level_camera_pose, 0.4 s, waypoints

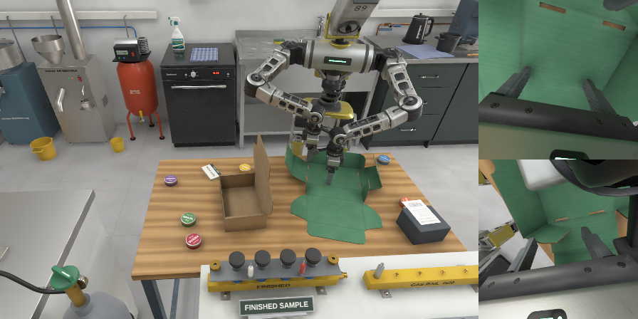R 325 797 1103, 2 100 10, -22 10 -97, 79. L 409 868 1028, 0 100 0, 22 0 97, 95. Base. Camera 883, 0 61 80, 100 -1 0
R581699526502600510478510403079 L602717507500600500522500597095 B500500500

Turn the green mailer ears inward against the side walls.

R579701516500600500478500403078 L603719508500600500522500597095
